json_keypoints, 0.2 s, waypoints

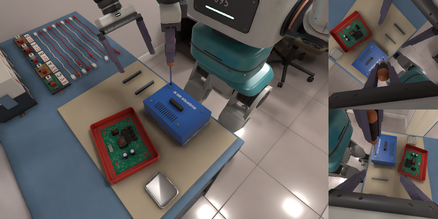R 351 -170 172, 0 50 -87, 100 0 0, 127. L 298 -52 232, 1 0 -100, -62 -78 -1, 29. Base. Camera 615 302 614, -35 -45 -82, -74 67 -5
{"right": {"points": [351.2, -230.3, 275.8, 277.4, -170.2, 172.0, 424.7, -170.2, 171.8]}, "left": {"points": [296.6, -51.7, 351.7, 282.8, -70.8, 231.5, 313.1, -32.6, 231.8]}, "base": [0.0, 0.0, 0.000]}

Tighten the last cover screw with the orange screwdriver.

{"right": {"points": [351.2, -230.2, 275.9, 277.4, -170.1, 172.1, 424.8, -170.1, 171.9]}, "left": {"points": [296.8, -51.2, 351.6, 295.9, -61.1, 231.6, 299.9, -41.4, 231.6]}, "base": [0.1, 0.1, 0.000]}
